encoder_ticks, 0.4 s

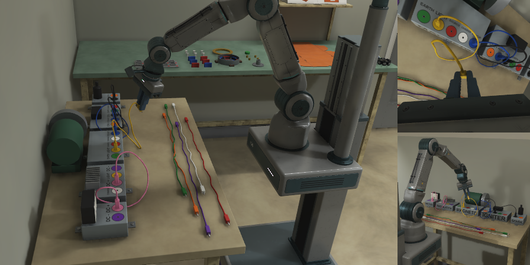R joints 1 21 -7 103 -11 41 -29, 597 -96 977, 26 -19 -95, 45 -84 29, 11. Torso joints 458. Base. Camera 715 1209 1580, -22 -85 -48, -97 22 5
2059,2285,1972,3218,1928,2510,1717,11,458,0,0,2048

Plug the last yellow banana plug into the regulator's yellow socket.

1951,2293,1970,3225,1953,2417,1934,0,458,0,0,2048
